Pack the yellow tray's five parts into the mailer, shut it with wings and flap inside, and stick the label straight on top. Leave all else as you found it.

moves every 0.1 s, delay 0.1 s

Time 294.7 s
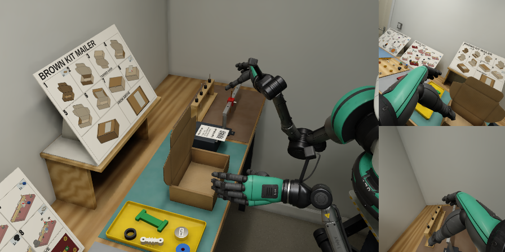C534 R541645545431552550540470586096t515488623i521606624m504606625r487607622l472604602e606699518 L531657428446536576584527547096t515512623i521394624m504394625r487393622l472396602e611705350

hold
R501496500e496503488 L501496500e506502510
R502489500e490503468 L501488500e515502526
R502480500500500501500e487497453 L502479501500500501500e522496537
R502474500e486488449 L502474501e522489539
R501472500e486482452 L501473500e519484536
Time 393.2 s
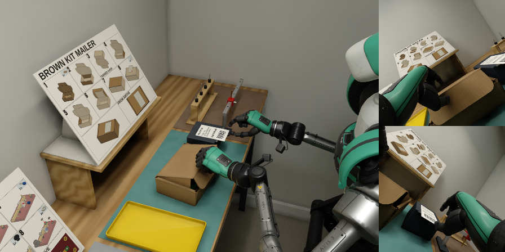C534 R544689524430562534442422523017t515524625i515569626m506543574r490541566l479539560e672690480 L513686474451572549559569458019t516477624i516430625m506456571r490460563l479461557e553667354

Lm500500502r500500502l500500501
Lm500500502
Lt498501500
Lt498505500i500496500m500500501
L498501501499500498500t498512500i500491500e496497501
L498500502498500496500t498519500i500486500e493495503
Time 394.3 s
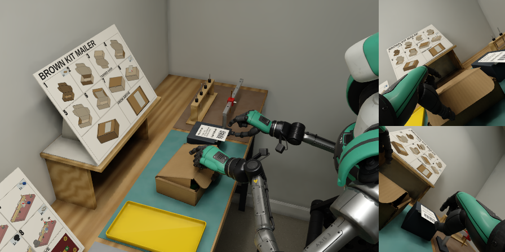C534 R544689524430562534442422523017t515524625i515569626m506543574r490541566l479539560e672690480 L513687475457579545565561454068t514513623i515403625m506457574r490460565l479461560e549664356

L499497505492499486500t500493503
L499497505492499486500t501492504
L499497505491499486500t500493503e486487516
L499498505491500487500
L499498505492500488500
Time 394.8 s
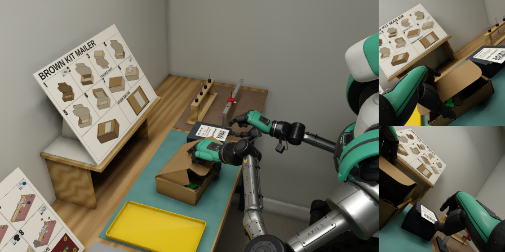C534 R544689524430562534442422523017t515524625i515569626m506543574r490541566l479539560e672690480 L513686477479593530578535448070t516512623i515397625m506457574r490460565l479461560e543659364

L500499504494500490500
L500499503496499493500
L499500502498499496500
hold
Lm500499501
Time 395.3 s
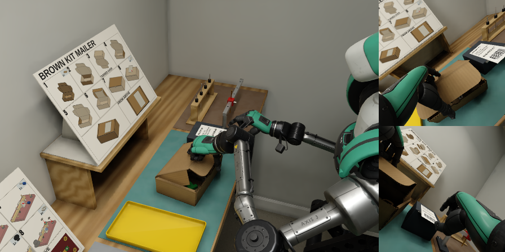C534 R544689524430562534442422523017t515524625i515569626m506543574r490541566l479539560e672690480 L514686479493598521582517446068t515510624i515397625m506457574r490460565l479461560e539656370

L500500500
Lt500498501i500502501
L499500500
L498500501500501500500t500501500i500499500m499500501
L497499501501501502500i500497499
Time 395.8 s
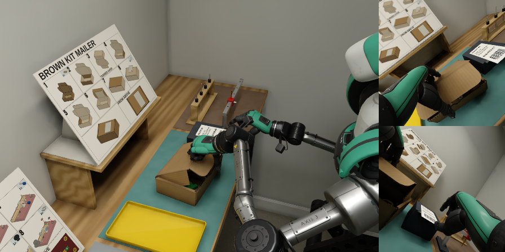C534 R544689524430562534442422523017t515524625i515569626m506543574r490541566l479539560e672690480 L514686479493598521582517446066t515509624i515399625m506456574r490460565l479461560e539656370

L496499501503501505500
L496501501506500509500
L496503501508500513500t500499500i500501500m501500500
L496505501508500514500m501500500
L496506502508501513500t500496501i500505501
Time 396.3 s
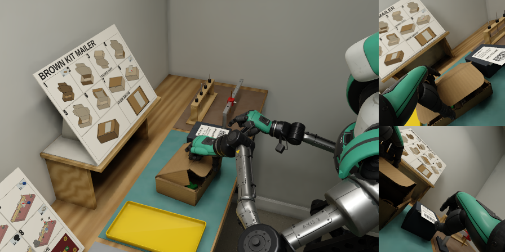C534 R544689524430562534442422523017t515524625i515569626m506543574r490541566l479539560e672690480 L511686480482594528579530446070t515511623i515397624m506456574r490460565l479461560e541658367

L495507502507501511500t500491502i500508502m500500499
L495506501506501509500t500485503i500513503m500500498r500499498l500500498
L494505501505500508500t500476504i501520503m500500497r500500497l501500497e505505495
L495503501505501507500t500468502i501529501m500500497r500500497
L496501501504501506500t500473500i501525499m500500497r500500497l501499497
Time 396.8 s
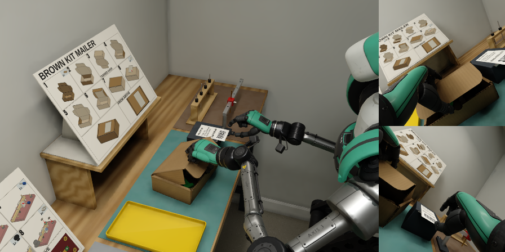C534 R544689524430562534442422523017t515524625i515569626m506543574r490541566l479539560e672690480 L509688480467587538571549450054t516501625i515409627m506456572r490460564l478461558e545663363

L497502501503501505500t501477499i502526498m500500497r500500497
L497503501502500503500i502526498m500500497r500500497l500500498
L498503501502500501500m500500497r500500497l500500498
L498503500m500500497l500500498
L499503500500500499500i502522498m500500497r499499498l500499498
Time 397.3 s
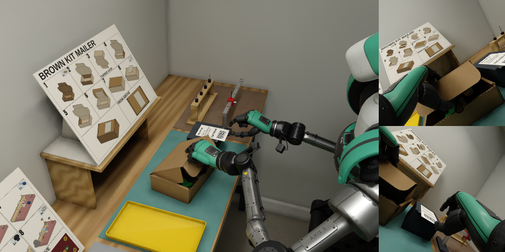C534 R544689524430562534442422523017t515524625i515569626m506543574r490541566l479539560e672690480 L507687481459580544565559453042t516492627i515416628m506455567r491460559l479460554e547665362

hold
hold
R501500497500498499500 L501502499t499479499m500500498r500499499l500499499
R504501492500495497500 L504502497499499498500
R507501486500490494500 L508502495499497499500
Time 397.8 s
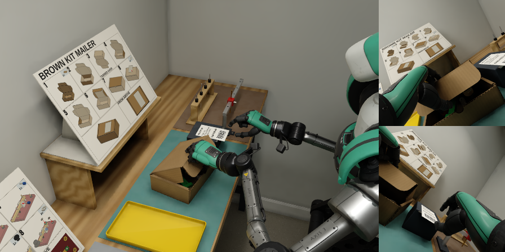C534 R544689523430563533441422522017t515524625i515569626m506543574r490541566l479539560e672690481 L508688481459579545565560453042t516491627i516415628m506453565r490459557l478459552e547665362

R510501480499486492500 L512502494499496499500t500480498i501525497m500501498r500499499
R512501477499484491500 L515501493500496499500
R511502476499484491500 L515501493500496498500t502481498i501527496r500499499l500500499
R507502475499484491500 L512501493499496498500t502483499i501523497
R502503474499483490500 L508501495t502488500i500516499
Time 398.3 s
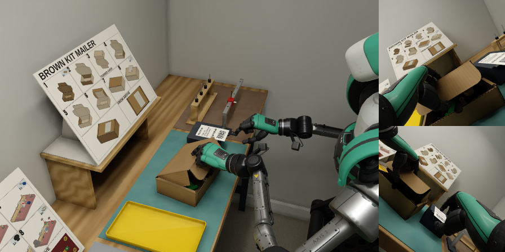C534 R549691512434573515427432507017t515524625i515569626m506543574r490541566l479539560e682683504 L513688478456579542568560458040t514489626i516415627m506454564r490457556l478458551e550667361

R495504474499483490500 L505501497499499499500t503495500i500510500
R490505474499483490500 Lt502500500i499504500
R486505473499484490500 Lt501503500i499501500
R485505473499484490500 Lt501504500i499499500
R485504473499484491500 Lt501502499i500502499
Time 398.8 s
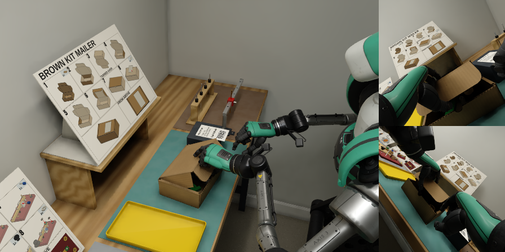C534 R547693499444583498418445487017t515524625i515569626m506543574r490541566l479539560e673675530 L515688477456580541569559458044t515493626i515414627m506454563r490457556l478458551e551668361

R486504475499484491500 Lt501497499i500506499m500501500r500500501l501500501
R488503481499488493500 Lt500489500i501512499
R492501487499492496500 Lt499494500i500505500
R496500492499495498500 Lt499494500i500506500r500499499
Lt499498500i500504500
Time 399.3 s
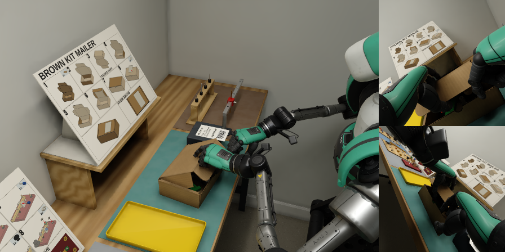C534 R541696487459590485416456469017t515524625i515569626m506543574r490541566l479539560e656671542 L515688477456580540569559458042t516492625i515415626m506455563r490457557l479458551e550668361

Lt499500500i500502500m500500502r500501501l500500501
Lt499501500i500501500m500501503r500501503l500501502
Lt499501500i500501500m500501504r500501504l500501503
Lt499501500i500500499m500501504r500501503l501501503
Lm500500504r500501503l501501503
